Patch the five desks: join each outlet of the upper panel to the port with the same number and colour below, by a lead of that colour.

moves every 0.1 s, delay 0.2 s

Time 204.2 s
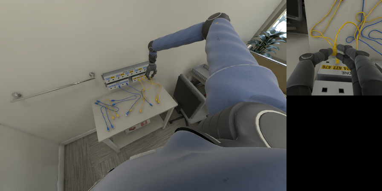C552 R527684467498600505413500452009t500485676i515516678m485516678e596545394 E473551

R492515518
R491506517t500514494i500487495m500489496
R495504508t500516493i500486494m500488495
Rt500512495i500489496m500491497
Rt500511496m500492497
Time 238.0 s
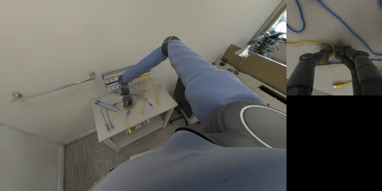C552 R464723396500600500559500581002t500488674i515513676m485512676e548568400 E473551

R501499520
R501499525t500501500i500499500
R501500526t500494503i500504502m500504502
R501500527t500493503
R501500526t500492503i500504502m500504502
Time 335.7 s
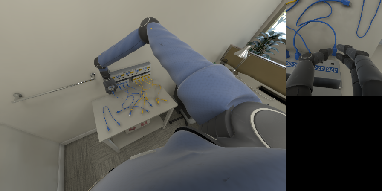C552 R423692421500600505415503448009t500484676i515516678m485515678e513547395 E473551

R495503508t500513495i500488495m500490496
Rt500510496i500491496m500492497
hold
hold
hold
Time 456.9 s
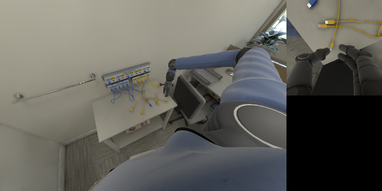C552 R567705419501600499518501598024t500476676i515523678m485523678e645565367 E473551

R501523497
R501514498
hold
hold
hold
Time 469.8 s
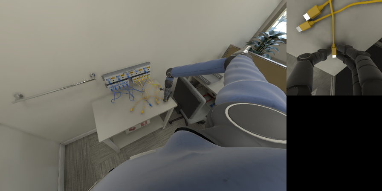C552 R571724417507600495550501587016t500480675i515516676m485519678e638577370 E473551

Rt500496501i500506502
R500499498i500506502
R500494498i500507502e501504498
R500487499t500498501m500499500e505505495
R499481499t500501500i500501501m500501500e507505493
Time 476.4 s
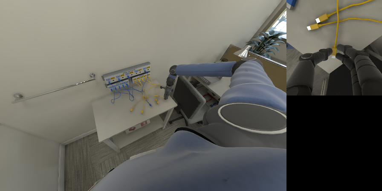C552 R569713419500600500536500593009t500484676i515516678m485515678e648579362 E473551

R482461501500488500500t500512495i500490496m500490496
R471462503499477499500t500514494i500488496m500489496
R461467504499474499500t500516493i500487495m500487495
R456473505499475499500
R454477505500471499500t500514494i500488495m500489496
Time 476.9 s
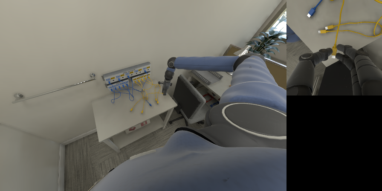C552 R557695420500600500510500600009t500484676i515516678m485515678e644574366 E473551

R453478505500465499500t500512495i500490496m500490496
R451478504500464499500t500514494i500488495m500489496e464497526
R448477505500465499500t500516493i500487495m500488495
R446477506500466499500m500487495
R445478506500466500500
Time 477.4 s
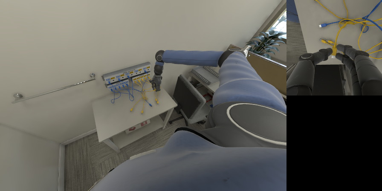C552 R532683423501600501451500587009t500484676i515516678m485515678e626574379 E473551

R445478506501466500500e456495523
R445477506501466500500e454488523
R446477506501466499500e453483522
R447477505501466500500e455482519
R451479504501465500500e459486515
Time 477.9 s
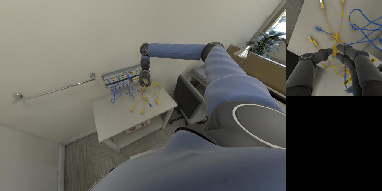C552 R504672427501600502409500542009t500484676i515516678m485515678e602569391 E473551

R455481505501464500500e463486512
R455482504500470500500e457476513
R451481505500476500500e451460513
R446484506501474501500
R447491506501471501500
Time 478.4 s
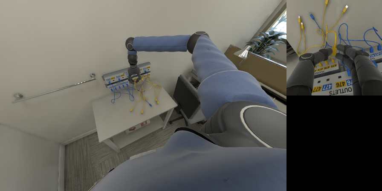C552 R478663430500600503401501485009t500484676i515516678m485515678e579556399 E473551

R457501507501475501500
R468507511501482500500
R480511515501491500500
R486512517
R491510516
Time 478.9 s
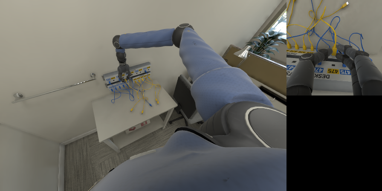C552 R458664436499600503414501449009t500484676i515516678m485515678e559553401 E473551

R492506513
R496502507t500514494i500488495m500489496
Rt500512495i500491496m500491496
R500498498
hold
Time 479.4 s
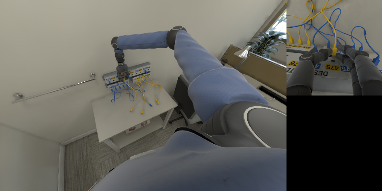C552 R455668442499600503414501450009t500484676i515516678m485515678e554556401 E473551

hold
R499499499500499500500e483449499
hold
hold
R501498497t500513495i500489497m500490497
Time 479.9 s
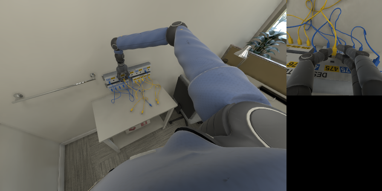C552 R454668442499600504414501449009t500484676i515516678m485515678e550544400 E473551

Rt500512495i500490497
hold
R500499499
hold
hold
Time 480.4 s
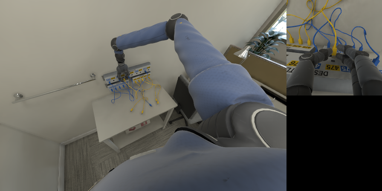C552 R455668442498600503414500449009t500484676i515516678m485515678e550542400 E473551

R499497500498500503500
R500496503496500506500
R501496504497500505500t500513495i500489496
R500497503499500503500t500512495i500490496
R498497501
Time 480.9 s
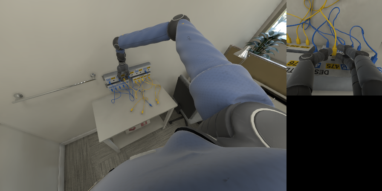C552 R455667444493600500414494449009t500484676i515516678m485515678e554544401 E473551

hold
hold
hold
hold
hold
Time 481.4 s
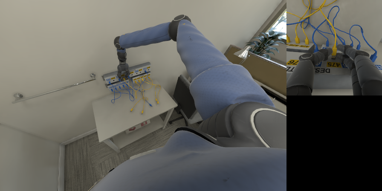C552 R455667444492600500414493449009t500484676i515516678m485515678e555544401 E473551

R500499498
hold
hold
R500498498
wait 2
R498499498501500498500
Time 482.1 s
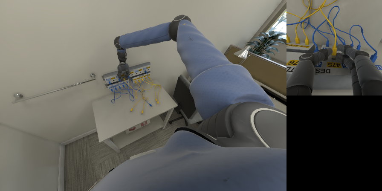C552 R455667444492600500414493449009t500484676i515516678m485515678e555544401 E473551

R496500498502500497500
R495499500502501497500t500513495
R497499502t500512495
R498498504501499500500
R499499504500497500500
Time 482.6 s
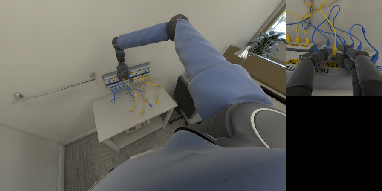C552 R454667445495600502414497450009t500484676i515516678m485515678e551544401 E473551

R498498504500496500500
R498498504500496500500t500513495m500489496
R498498503501497500500t500514494i500488496m500488495
Rt500516493i500487495m500487495
Rt500517492i500486494m500486494
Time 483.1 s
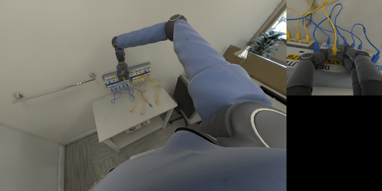C552 R453667447495600501417497444009t500484676i515516678m485515678e549543401 E473551

hold
Rt500513495i500490496m500489496
Rt500504499i500496499m500496499
Rt500499500i500501500m500501500
Rt500498500i500502500m500502500
Rt500497500i500503500m500503500
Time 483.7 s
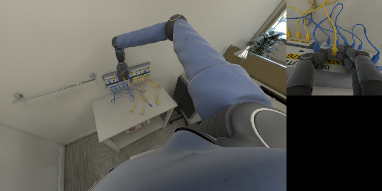C552 R453667447495600502417497444011t500483677i515517678m485516678e549543401 E473551

Ri500503500m500503500
Rt500498500m500503500
Ri500501500m500504500
R498498500
R498498498m500504501
R499498495500500500500
R501499493502495500500
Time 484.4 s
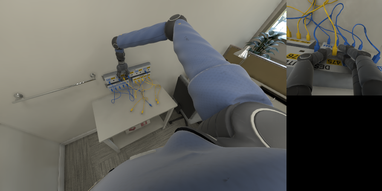C552 R453668447495600502417497444017t500480677i515521678m485518677e549543401 E473551

R503501491505490500500
R505501490507487499500
R506501489507486499500m500501500e508495500
R506502489507485500500m500501500e509496500
R505503490507485501500e514495499
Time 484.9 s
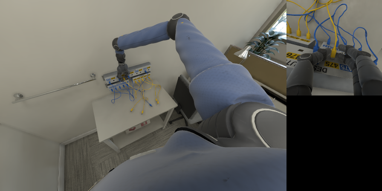C552 R455668444495600508427502432018t500479677i515521678m485520678e554541400 E473551

R504502490507486501500e515498499
R505501491506488501500t500499500i500499500m500499500
R503499494503493500500
R501500497501497500500
hold
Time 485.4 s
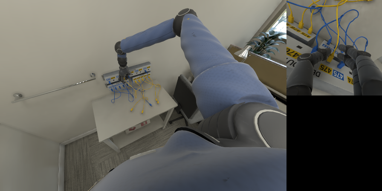C552 R458669440491598519445511417018t500479677i515520678m485520678e560538400 E473551

hold
Rm500501500
hold
Rt500504500i500495500m500496500
R500499499t500505500i500494500
Rt500505500i500494500m500496500
R501499499t500505500i500494499m500495500
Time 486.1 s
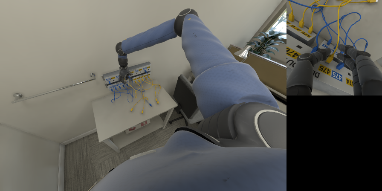C552 R457669440491598519446511417015t500480677i515518679m485518678e561538400 E473551

Rt500505500i500494499m500495500
Rt500505500i500494499m500495500
R499498499t500499500i500494500m500495500
R496497499t500499500m500495500
R494495500i500494500m500495500
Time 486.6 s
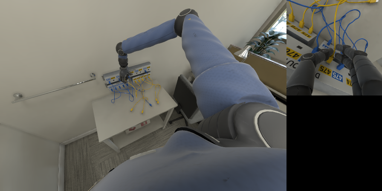C552 R458670440491598519446511417002t500487677i515511678m485511678e561538400 E473551

R494496503i500493499m500499500
R494497506t500508497i500493497m500494498
R494498507t500522489i500483491m500483491
R494497509t500534481i500475485m500472485
R494498510t500535478i500473484m500469482
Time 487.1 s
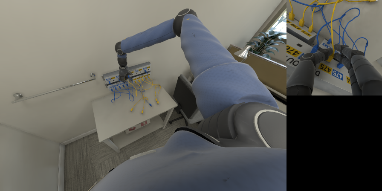C552 R456669442491598518446511417000t500486677i515506678m485510679e558538401 E473551

R493497510t500533479
R493497509i500477487
R492497509t500530481m500466483
R492498508
R491499508
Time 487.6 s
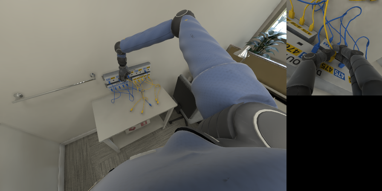C551 R455670444491598517446510416000t500492674i515501675m485513679e556539402 E473551

hold
hold
hold
hold
hold
hold
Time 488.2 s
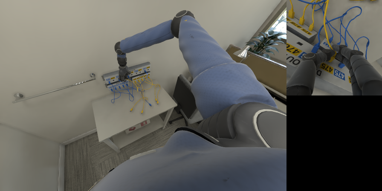C551 R455670445491598517447510416000t500493674i515501675m485513679e556540402 E473551

R494498504t500528482i500480488m500467484
R497498501t500515490i500492494m500479490
R499496498t500496499i500511501m500498497
R501492495t500484502i500521503m500509499
R502483492501501500500t500483503i500524504m500511500e505489499
R503474489t500483504i500521503m500512501
